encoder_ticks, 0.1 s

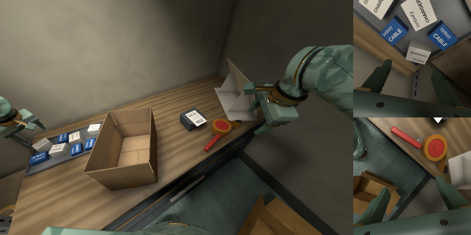R joints 73 55 -51 125 130 -138 24, 425 -254 282, 27 -1 -96, 96 0 27, 80. L joints 86 82 -96 71 97 -75 -97, 425 691 140, 17 31 -94, -91 41 -3, 70. Torso joints 398. Base. Head 3 45. Camera 128 5 578, 71 4 -71, 5 -100 0
2882,2669,1465,3474,3522,478,2325,80,3028,2978,951,2860,3152,1196,940,70,398,0,0,2048,2083,2560

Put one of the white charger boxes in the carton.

2881,2669,1465,3473,3521,478,2324,80,3048,2989,915,2849,3139,1226,892,70,399,0,0,2048,2083,2560
